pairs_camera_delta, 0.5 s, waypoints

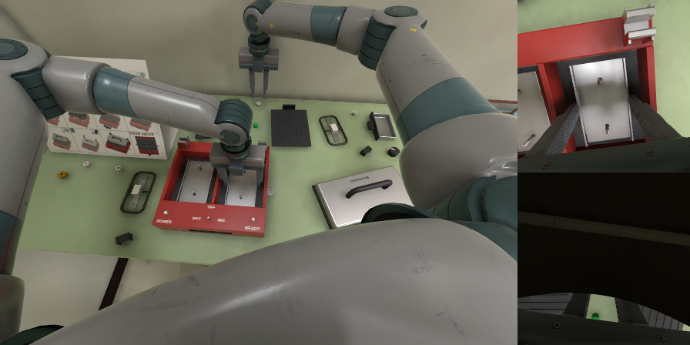R 1 -305 778, 0 49 87, 100 8 -4, 33. L -51 30 616, 0 49 87, 100 7 -4, 89. Base. Camera 588, 0 -48 -87

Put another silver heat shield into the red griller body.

R: position x=+60 y=+1 z=-15 rotation rx=+0.0 ry=+1.5 rz=+2.7 | L: position x=-1 y=+0 z=-2 rotation rx=-0.1 ry=+0.0 rz=+0.0 grip=+10 | base forward=+0 left=+0 turn_left=+0.0
